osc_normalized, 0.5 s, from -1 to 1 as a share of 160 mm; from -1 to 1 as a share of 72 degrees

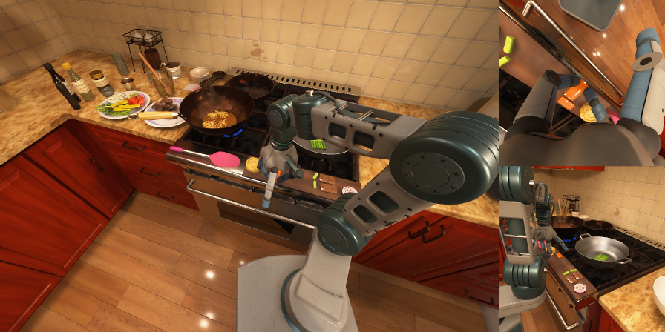R 404 65 989, 1 1 -100, 35 94 1, 16, tips 0 -17 157, 112 0 147, 0 18 157, -112 0 147. Base. Camera 16 161 1530, 63 -2 -78, -3 -100 0

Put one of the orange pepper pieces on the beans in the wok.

[0.002, 0.001, 0.014, 0.000, 0.000, 0.000, 0.99, 0.000, 0.000, 0.000, -0.019, 0.000, 0.013, 0.000, 0.000, 0.000, 0.018, 0.000, 0.012, 0.000, 0.000, 0.000]
